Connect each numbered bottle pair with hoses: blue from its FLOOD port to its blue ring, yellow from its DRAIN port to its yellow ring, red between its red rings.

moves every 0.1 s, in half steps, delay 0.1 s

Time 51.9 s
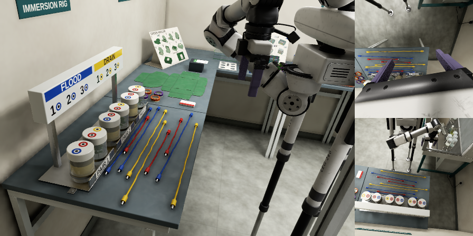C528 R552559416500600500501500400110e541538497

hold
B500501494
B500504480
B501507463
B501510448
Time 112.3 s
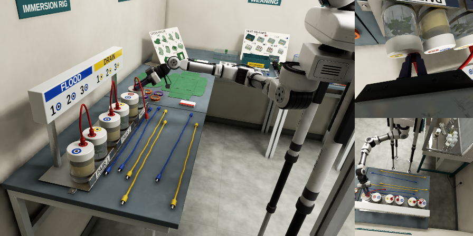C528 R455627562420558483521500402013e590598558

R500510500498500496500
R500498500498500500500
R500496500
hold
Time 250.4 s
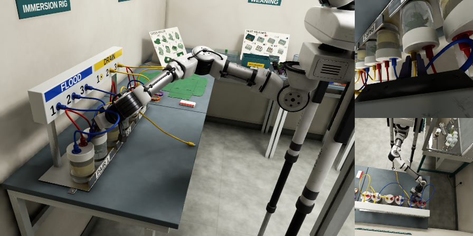C528 R435626460443566549439506421014e527566496

hold
R498556502
R498542502495498491500
R498526502497498494500
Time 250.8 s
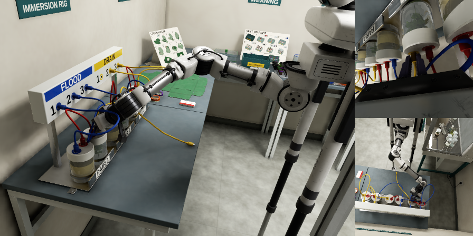C528 R435626460443566549439505421013e527566496

R500510500500498496500
R500498500502498498500
R500496500
R500496500502500500500
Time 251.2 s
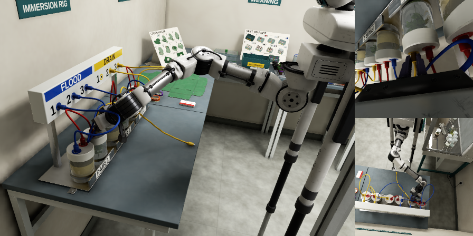C528 R435626460443566549439506421013e527566497

hold
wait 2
R500496500502500500514
R500498500
hold
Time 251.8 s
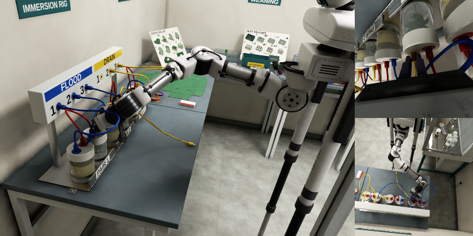C528 R435626460443566549439506421013e527566497

R502500500
R507496493500500500500
R517486488e504484500
R538476479e509472505
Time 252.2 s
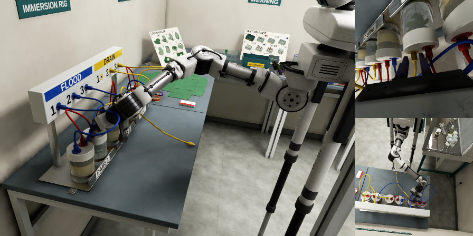C528 R436625459443565549439506421027e527565497

R561472475e511468511
R592476473e517464522
R614484477e522464530
R629492481500500498500e522468532
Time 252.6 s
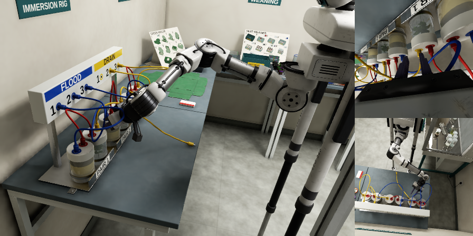C528 R451620454442565549439506421027e530559499

R634500489499498494500e522474534
R628510507498496482500e525480543
R616522529498492468500e533488559
R599534557496484450500e544502582
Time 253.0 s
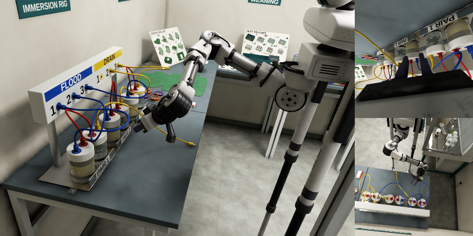C528 R478620454446570547442510419027e535553507

R587544576492478434500e556512598
R581548589487472427500e565524605
R579550591484468427500e570536603
R579548593478466428500e574548596
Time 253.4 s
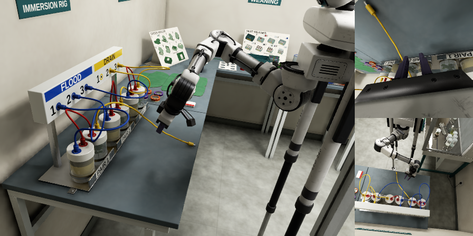C528 R496629469476591535466526410027e546554526

R577548590474466433500e572554584
R572550582475470442500e564556569
R564556569476474452500e550552549
R548560549484482468500e534550534
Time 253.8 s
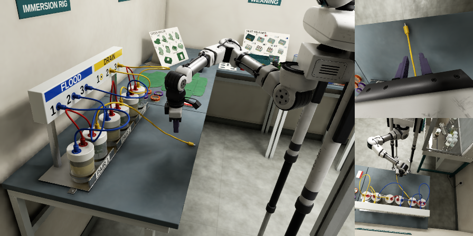C528 R512639487513598517499517401027e561565543

R534560530490490481500e520540520
R520550516e509526509
R513534509500498498500e505518505
R506516501
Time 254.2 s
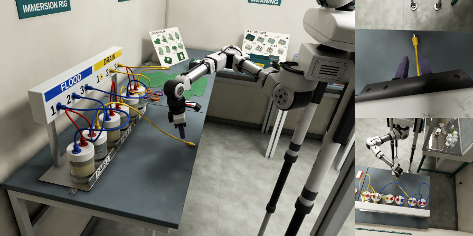C528 R519650493525596511507510401027e566573549

hold
hold
R498498500
hold
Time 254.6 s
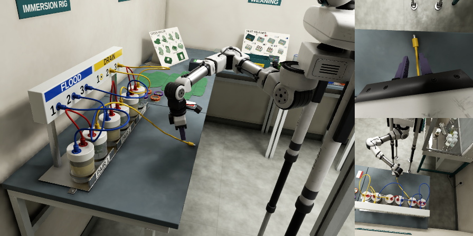C528 R519652493525596512508510401027e567575549

hold
hold
R510504499496502496500
R520510496493502495500
R532516494489502493500
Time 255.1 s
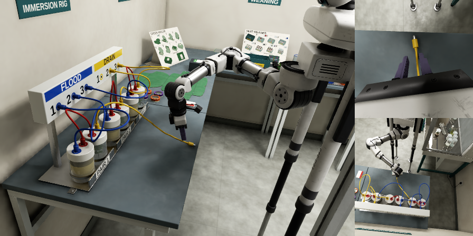C528 R520652493526596510507508401027e567575549

R538520494487502491500
R532524496489502493500
R520526498
R512522499498500498500
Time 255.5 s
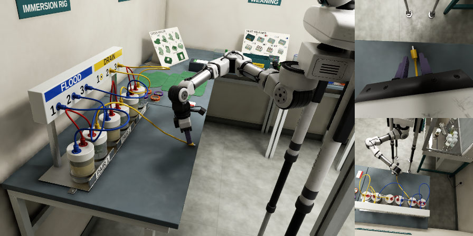C528 R527657492530595502506500400027e572580552

R506514501
R502508502
hold
hold
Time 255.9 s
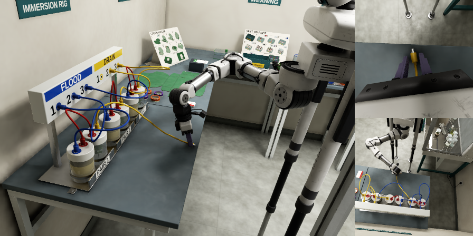C528 R528659492531595502506500400027e573582552

hold
R500498500500502500472
hold
R500500500500500500500
hold
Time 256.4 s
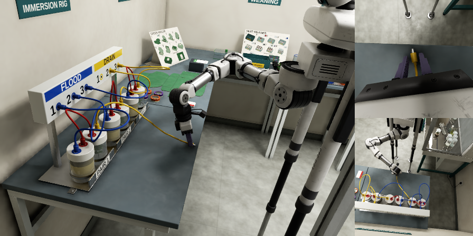C528 R528659492531595501505500400026e573582553

hold
hold
R500494500
R498484500500498500500e500484500
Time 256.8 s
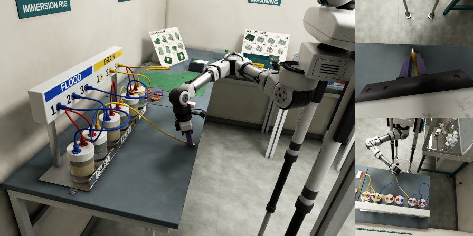C528 R528659492531595502506500400013e573582553

R494468503498490502500e502476500
R488446503497480506500e508472503
R483424508493468509500e515462504
R475404511491454513500e519450504
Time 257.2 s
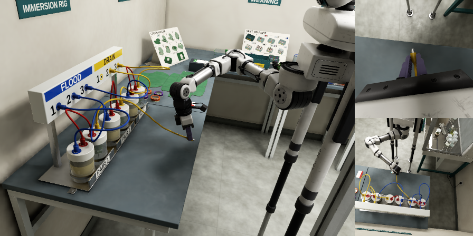C528 R526651492528596503516498401013e573578553

R467388514490442517500
R461380515492432519500
R460378517494426519500
R458378517496424519500e514462498
